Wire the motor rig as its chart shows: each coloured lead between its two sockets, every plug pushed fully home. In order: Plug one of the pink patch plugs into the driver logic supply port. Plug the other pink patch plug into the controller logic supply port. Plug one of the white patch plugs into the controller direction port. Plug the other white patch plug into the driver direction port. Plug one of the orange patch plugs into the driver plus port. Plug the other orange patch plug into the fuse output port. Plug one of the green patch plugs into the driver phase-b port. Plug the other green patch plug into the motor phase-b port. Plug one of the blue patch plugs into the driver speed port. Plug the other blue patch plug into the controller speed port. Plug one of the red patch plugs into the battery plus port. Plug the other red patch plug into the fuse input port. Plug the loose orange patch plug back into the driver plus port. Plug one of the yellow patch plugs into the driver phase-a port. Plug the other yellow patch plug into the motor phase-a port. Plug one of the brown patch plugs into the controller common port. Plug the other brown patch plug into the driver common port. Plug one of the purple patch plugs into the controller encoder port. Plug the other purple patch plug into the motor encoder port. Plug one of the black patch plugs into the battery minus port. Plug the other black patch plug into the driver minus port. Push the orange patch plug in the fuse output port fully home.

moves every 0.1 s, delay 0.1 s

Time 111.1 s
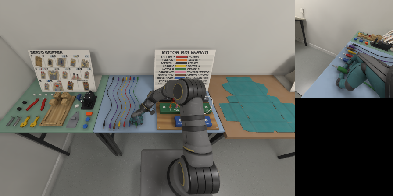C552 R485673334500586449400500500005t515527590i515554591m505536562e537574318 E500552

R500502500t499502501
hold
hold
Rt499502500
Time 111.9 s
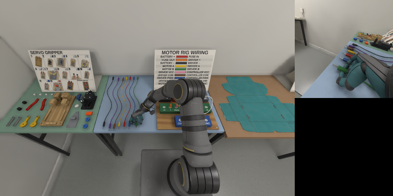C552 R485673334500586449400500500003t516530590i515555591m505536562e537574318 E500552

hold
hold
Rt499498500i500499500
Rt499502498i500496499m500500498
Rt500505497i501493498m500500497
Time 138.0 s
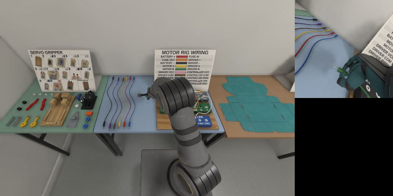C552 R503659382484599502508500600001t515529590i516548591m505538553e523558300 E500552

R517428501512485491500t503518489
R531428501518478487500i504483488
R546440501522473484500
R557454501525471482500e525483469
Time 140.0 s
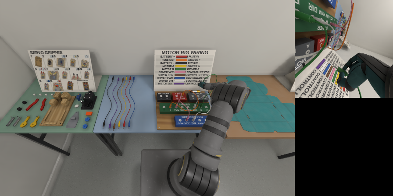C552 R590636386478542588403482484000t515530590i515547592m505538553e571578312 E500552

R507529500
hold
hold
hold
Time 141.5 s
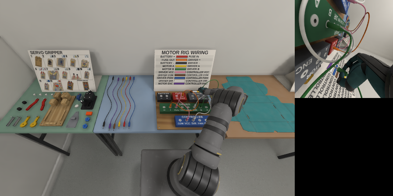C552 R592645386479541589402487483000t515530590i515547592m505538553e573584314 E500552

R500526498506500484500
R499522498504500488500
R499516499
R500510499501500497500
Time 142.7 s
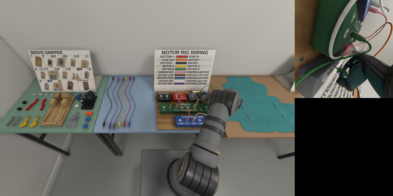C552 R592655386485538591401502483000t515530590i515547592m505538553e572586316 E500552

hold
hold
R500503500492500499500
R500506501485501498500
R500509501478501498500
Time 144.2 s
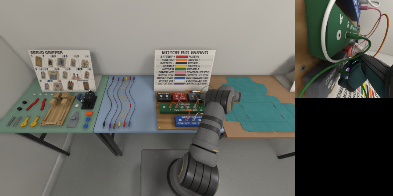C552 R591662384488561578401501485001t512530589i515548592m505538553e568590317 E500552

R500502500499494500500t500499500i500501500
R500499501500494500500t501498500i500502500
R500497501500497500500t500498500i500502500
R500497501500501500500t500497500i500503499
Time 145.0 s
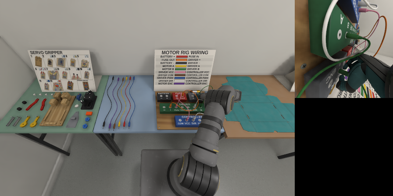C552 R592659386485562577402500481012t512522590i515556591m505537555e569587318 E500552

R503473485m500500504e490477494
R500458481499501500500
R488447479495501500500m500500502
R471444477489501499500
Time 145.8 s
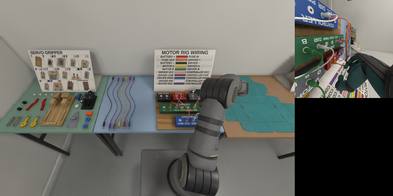C552 R578637373490575566401499486012t514522591i514557592m505536562e550561307 E500552

R416488473473502498500
R416490473471502498500
R416492473470502498500
R416496474469502498500
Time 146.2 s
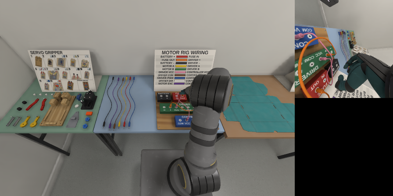C552 R553633364493590542401498489012t514522591i514557592m505536562e538551295 E500552

R416501474469502498500
R416506475469503498500
R416511476469503498500
R417515477470503498500e467511507
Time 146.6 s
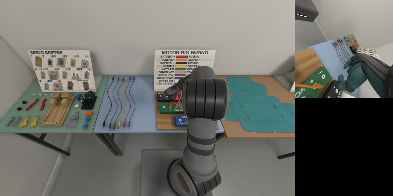C552 R530633356496599515400497492012t514522591i514557592m505536562e533549291 E500552

R417519477471502498500
R418521477472503498500
R418524477473503498500
R421528477474503498500
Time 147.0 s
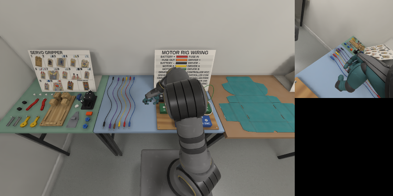C552 R501640347499598480400498496012t514522591i514557592m505536562e520555295 E500552

R428538477476502499500
R439550478479502499500
R458558481484502500500
R477560486489502500500
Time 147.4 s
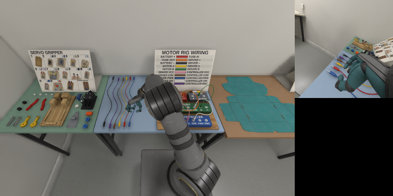C552 R479651339501589455400500498012t514522591i514557592m505536562e510566302 E500552

R491551491
R498538494497501501500
R501523497
hold
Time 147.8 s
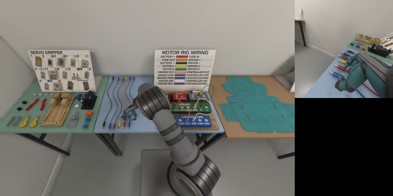C552 R474666336501586449400500499012t514522591i514557592m505536562e507574306 E500552

hold
hold
hold
hold
hold
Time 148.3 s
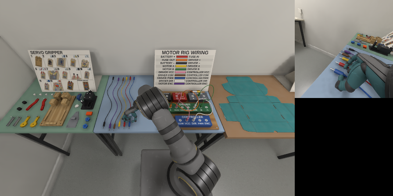C552 R475669336500586448400500500012t514522591i514557592m505536562e507575307 E500552

R501499500
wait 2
R502503496
R502507492
R502508492
R503507495
R504505498
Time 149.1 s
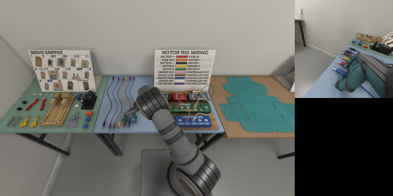C552 R475670334500586448400500500012t514522591i514557592m505536562e506575307 E500552

R506504500
R507504500
R507505500
R504505500
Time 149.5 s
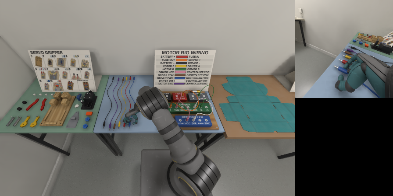C552 R476672333500586448400500500012t514522591i514557592m505536562e506576307 E500552

R502505500i500499500
hold
hold
hold
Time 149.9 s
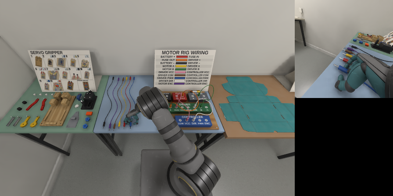C552 R477673334500586449400500500012t515522590i514557591m505536562e506577308 E500552

Rm500501501
Rt500505500i501495500
hold
Ri500501500
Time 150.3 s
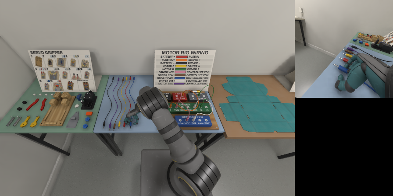C552 R477673334500586449400500500010t515523590i515555591m505537562e506577308 E500552

Ri499503500
hold
Rt499501500
Rt499502500
hold
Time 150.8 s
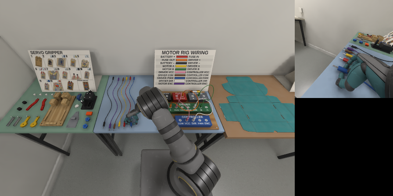C552 R477673334500586449400500500007t515527590i514556591m505537562e506577308 E500552

hold
Rt499502501
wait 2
Rt499496500
Rt500500498i501496499m500499499
Rt500504497i501493498m500500497
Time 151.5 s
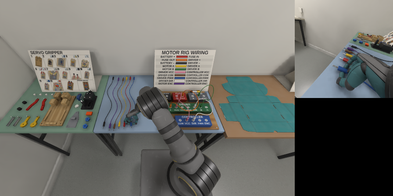C552 R477673334500586449400500500006t515528590i514556591m505537562e506577308 E500552

Rt500507497i501491497
R501498500t500507497m500500497
R501494500i501494498m500500497
R501487500t500504499i500496499
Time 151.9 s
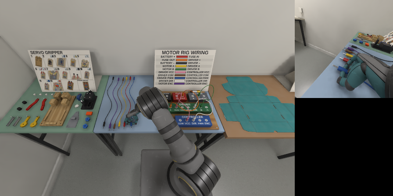C552 R477673333500586449400500500000t515531588i515551590m505537559e507577308 E500552

R501479500t500501500i500498500m500500497
R501478500i500499500
Rt500501500m500500498
R501492500t500503499i500497499m500500498
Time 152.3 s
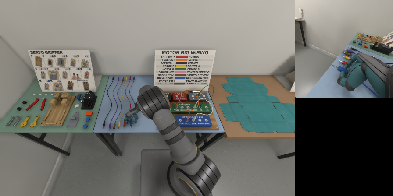C552 R477668333500586449400500500001t515531589i515552591m505537555e507573306 E500552

R501497500m500501498
hold
hold
hold
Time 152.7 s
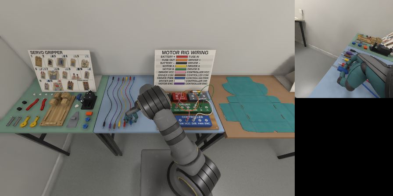C552 R477667333500586448400500500001t515531589i515551591m505538553e508572305 E500552

R501485500t501505498i501495498
R502470500t501507497i501493497
R507449500
R515435500i501493497
R525425500t501509496i502491496
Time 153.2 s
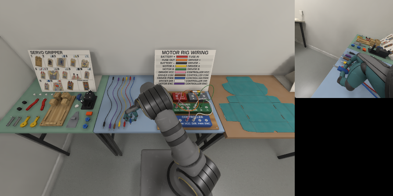C552 R478657333500586449400500500000t515532589i515551591m505538553e511565301 E500552

R534422500t501510495i502489495
R541422500t502512494i503488494m500500499
R545423501500501500500t502514492i503487492
R547425500506508500500t502515491i501485490
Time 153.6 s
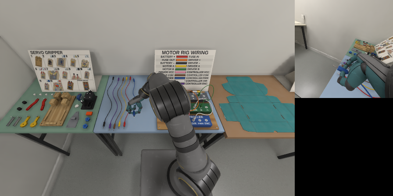C552 R488633334499586449400499500000t515532589i520550591m505538553e520553292 E500552

R547427500514517500500t503516490i498485490
R545432500522525500500
R543438501527529501500
R543448504530529500500
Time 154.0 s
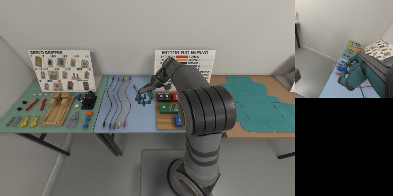C552 R501611334492593464402498518000t514532589i516550591m505538552e539543272 E500552

R546458509532528499500
R548477518534527496500
R549497526535526492500e525512447
R545518535534525487500e501507464
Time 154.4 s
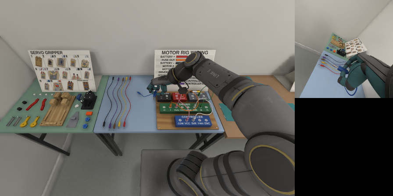C552 R515600339488599501411489544000t514532589i516550591m505538552e557545251 E500552

R540532542533525483500e484501482
R535541546530525478500e476495501
R533544548526526475500e474492519
R533543544521527473500
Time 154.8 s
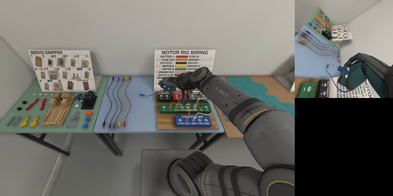C552 R528608353509593535423484562000t514532589i516550591m505538552e552544249 E500552

R532539540517527473500
R534536534514529474500e467494546
R538534527512531475500
R547532518509535475500
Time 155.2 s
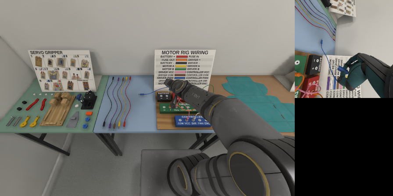C552 R537618364541580544438489578000t514532589i516550591m505538552e543542257 E500552

R556527509507537476500
R563524496505535479500
R569524484504530483500
R564531479503521489500
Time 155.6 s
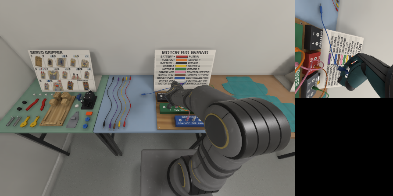C552 R554626368573562530468492594000t514532589i516550591m505538552e540543273 E500552

R554541481t504516491
R536544488
R520540493500502499500t504513493i502487492
R508529497t502509496i501491495
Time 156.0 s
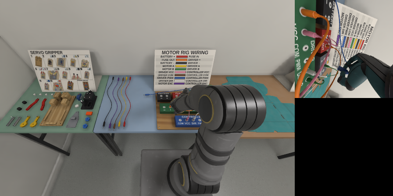C552 R572636362583554517485492598000t515532589i516550591m505538552e541546284 E500552

Rt502506498i501494497
hold
Rt501507497i501494497
hold
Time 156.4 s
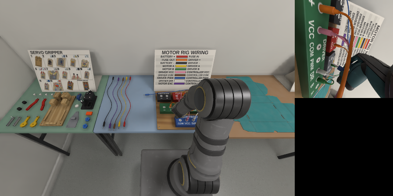C552 R574643361583553517485492599000t517532590i516550591m505538552e541549291 E500552

hold
hold
hold
hold
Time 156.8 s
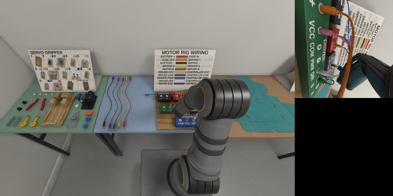C552 R574643361583553517485492599000t516532590i515551591m505538552e541549291 E500552

R500501501
hold
hold
hold
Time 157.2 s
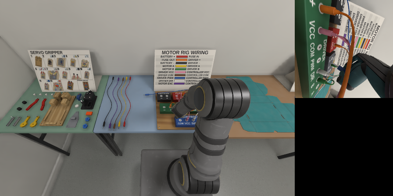C552 R574644361583553517485492599000t516532590i515551591m505538552e541549291 E500552

hold
hold
hold
R501507498500500499500
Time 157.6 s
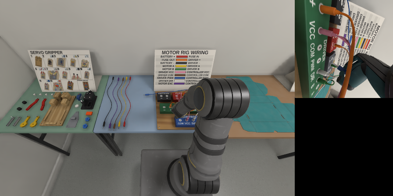C552 R574644361583553517485492599000t516532590i515551591m505538552e541549291 E500552

R501515496499500498500
R501523495499500496500
R501525496499500496500
R501521498t499508496i501492497
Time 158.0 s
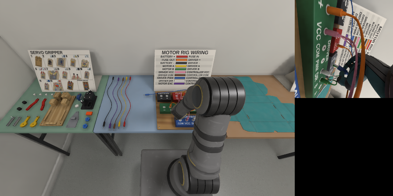C552 R574648360584551516485493599000t516532590i515551591m505538552e541552297 E500552

R500516499
R500510499
R500507500
R499505500
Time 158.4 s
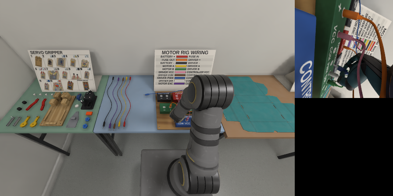C552 R574653360585550516485494599000t515532590i515551592m505538552e541555301 E500552

R497505501
R496504501
R495504501t502509495i502491495
Rt502511495i502489494
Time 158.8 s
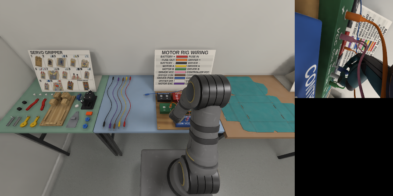C552 R573654360585550516485493599000t514532590i515551592m505538552e541555302 E500552

Rt503512494i503487493
Rt503514493i503486492
Rt504515491i503484490
Rt505517490i504483489
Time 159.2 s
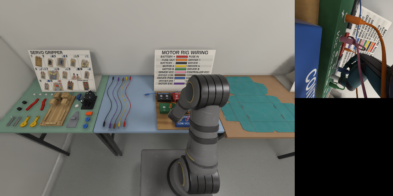C552 R572654360585550516485493599000t513533589i515551591m505538552e540556302 E500552

hold
hold
R500500500
R500497500
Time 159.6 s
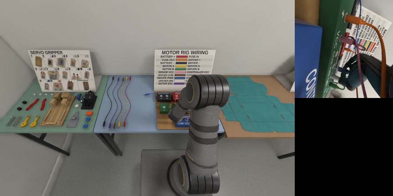C552 R572654360585550516485493599000t513533589i515551591m505538552e540556302 E500552

R500494500
R500492501
Rt503513492i503486492
Rt502508495i502490495m500500499
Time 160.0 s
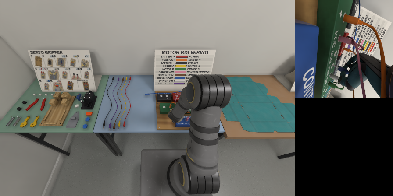C552 R572653360585550516485494599000t514533589i515550591m505538552e540554300 E500552

R501498500t502507497i502492496
hold
Rm500500501
hold
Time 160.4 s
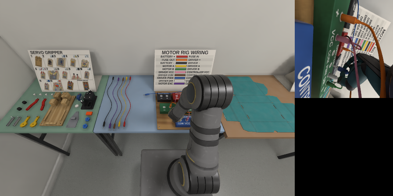C552 R572652360585550516485494599000t515532590i516551591m505538552e540554300 E500552

hold
R502500502
R504501504
R504503504
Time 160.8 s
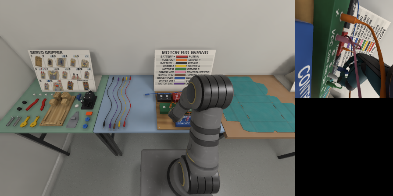C552 R572652360585550516485494599000t515532590i516551591m505538553e540554300 E500552

R503505503
R501505501
R500505500
R498506498
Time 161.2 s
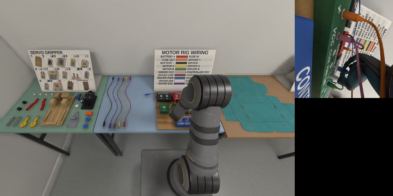C552 R573653361585550516485494599000t515532590i516551591m505538553e541555302 E500552

R496506497
hold
R498503498
Rt501509495i500491495
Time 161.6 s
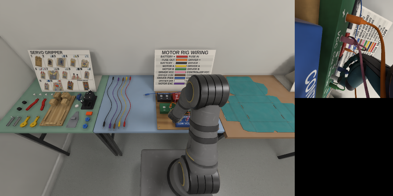C552 R572655360585550516485494599000t515532590i516551591m505538553e540556303 E500552

Rt502511494i501489494
Rt502512493i502488493
Rt503514492i503486492
Rt503516490i504484490
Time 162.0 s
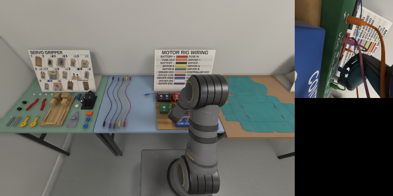C552 R572655360585550516485493599000t514532590i516550591m505538553e540556303 E500552

R500503500498499505500t503517489i503483489
R501505500496499509500
R501508501494498514500
R501511501493498515500
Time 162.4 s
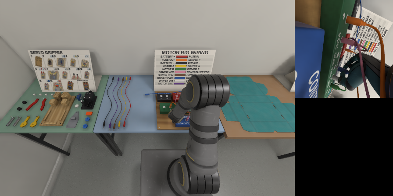C552 R572656360582554516484495599000t514533589i515550591m505538553e542555301 E500552

R500513500495498512500
R500515500
hold
R500510500
